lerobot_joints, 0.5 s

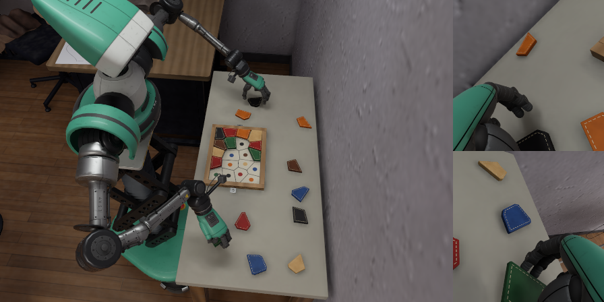R joints 29 76 -60 134 23 -87 108, 347 -304 59, -1 2 -100, 70 -71 -2, 47, tips 15 15 124, 24 76 126, 7 76 125, -10 40 59, -21 39 54. L joints 48 86 -75 108 57 -27 30, 440 379 44, 2 -1 -100, -98 18 -2, 77, tips 15 0 124, 23 -93 126, 7 -92 126, -10 -40 66, -22 -39 59. Torso joints 349. Base. Camera 422 -808 1196, -6 60 -79, 100 9 0
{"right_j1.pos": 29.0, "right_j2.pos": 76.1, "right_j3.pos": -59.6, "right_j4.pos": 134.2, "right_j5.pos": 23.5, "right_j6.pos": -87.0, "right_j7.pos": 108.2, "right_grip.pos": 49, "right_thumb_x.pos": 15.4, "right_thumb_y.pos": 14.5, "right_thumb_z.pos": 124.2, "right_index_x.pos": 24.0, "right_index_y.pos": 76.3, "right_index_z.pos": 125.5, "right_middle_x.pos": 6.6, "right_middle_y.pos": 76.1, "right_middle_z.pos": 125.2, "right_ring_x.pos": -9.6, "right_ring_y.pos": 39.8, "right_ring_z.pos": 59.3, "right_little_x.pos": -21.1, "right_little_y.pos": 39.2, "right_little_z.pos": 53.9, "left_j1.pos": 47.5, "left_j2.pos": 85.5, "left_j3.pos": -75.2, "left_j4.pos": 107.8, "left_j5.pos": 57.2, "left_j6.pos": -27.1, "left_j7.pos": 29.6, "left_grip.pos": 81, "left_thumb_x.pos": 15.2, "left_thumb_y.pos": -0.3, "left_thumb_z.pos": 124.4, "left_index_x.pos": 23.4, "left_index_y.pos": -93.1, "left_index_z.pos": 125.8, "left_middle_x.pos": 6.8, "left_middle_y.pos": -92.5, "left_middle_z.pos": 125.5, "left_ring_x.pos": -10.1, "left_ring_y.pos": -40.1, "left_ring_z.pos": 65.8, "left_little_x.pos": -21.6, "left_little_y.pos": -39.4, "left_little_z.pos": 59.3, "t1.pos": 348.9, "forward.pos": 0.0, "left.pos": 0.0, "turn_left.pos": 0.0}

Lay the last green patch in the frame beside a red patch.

{"right_j1.pos": 35.9, "right_j2.pos": 57.5, "right_j3.pos": -67.4, "right_j4.pos": 139.4, "right_j5.pos": 18.4, "right_j6.pos": -95.9, "right_j7.pos": 93.4, "right_grip.pos": 33, "right_thumb_x.pos": 15.1, "right_thumb_y.pos": 22.7, "right_thumb_z.pos": 123.6, "right_index_x.pos": 23.7, "right_index_y.pos": 73.3, "right_index_z.pos": 125.0, "right_middle_x.pos": 6.4, "right_middle_y.pos": 72.2, "right_middle_z.pos": 124.3, "right_ring_x.pos": -10.5, "right_ring_y.pos": 41.5, "right_ring_z.pos": 57.3, "right_little_x.pos": -21.0, "right_little_y.pos": 40.2, "right_little_z.pos": 53.1, "left_j1.pos": 47.3, "left_j2.pos": 85.7, "left_j3.pos": -76.3, "left_j4.pos": 102.4, "left_j5.pos": 70.1, "left_j6.pos": -23.4, "left_j7.pos": 14.3, "left_grip.pos": 81, "left_thumb_x.pos": 15.3, "left_thumb_y.pos": -0.4, "left_thumb_z.pos": 124.4, "left_index_x.pos": 23.4, "left_index_y.pos": -93.3, "left_index_z.pos": 125.8, "left_middle_x.pos": 6.7, "left_middle_y.pos": -92.6, "left_middle_z.pos": 125.5, "left_ring_x.pos": -10.2, "left_ring_y.pos": -40.8, "left_ring_z.pos": 65.0, "left_little_x.pos": -21.2, "left_little_y.pos": -39.5, "left_little_z.pos": 58.8, "t1.pos": 349.1, "forward.pos": 0.0, "left.pos": 0.1, "turn_left.pos": 0.0}
